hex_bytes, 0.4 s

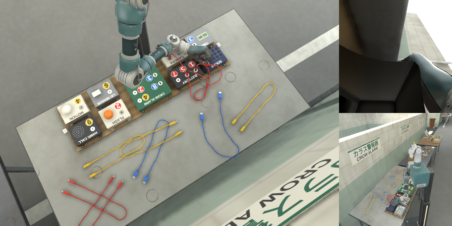R 209 1145 556, 57 48 -67, 82 -29 49, 0, tips 10 47 105, 21 46 104, 6 43 74, -10 40 66, -21 39 59. Base. Camera 1187, 0 97 24, 100 0 0

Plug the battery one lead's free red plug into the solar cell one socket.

800800800800800800FF07F87EE7FB80780C803800800800800800800800800800800800800
